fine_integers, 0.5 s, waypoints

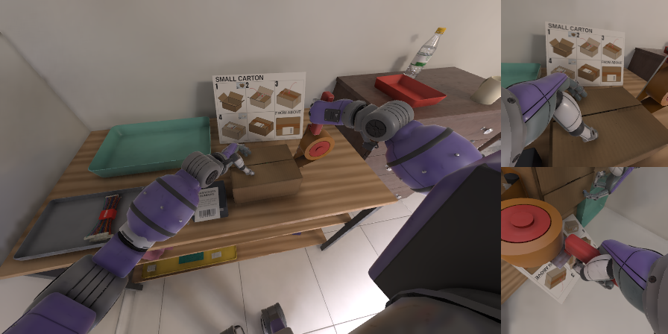R 524 -424 274, 84 -50 -22, 46 87 -21, 0, tips 43 66 105, 19 36 83, 5 33 71, -9 29 67. L 510 -172 123, -7 -65 -76, -98 19 -7, 73, tips 14 -2 124, 24 -90 125, 6 -91 125, -10 -40 66. Base. Head -22 50. Camera 142 -29 566, 60 -24 -77, -37 -93 0
52437,-42413,27425,2891,18016,-5324,0,4257,6636,10474,1908,3628,8327,450,3342,7138,-881,2949,6747,51014,-17175,12263,15991,-19964,6758,7340,1434,-235,12414,2381,-9034,12526,617,-9115,12528,-993,-4031,6598,0,0,0,-3842,8725

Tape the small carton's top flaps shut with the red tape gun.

52062,-41893,29120,3013,18045,-5130,0,4090,7082,10238,1864,3445,8128,409,3399,6899,-882,3052,6418,50998,-16936,11571,16029,-20010,6620,7855,649,120,12299,2379,-9050,12525,484,-9416,12554,-991,-4031,6608,-13,-6,0,-3838,8725
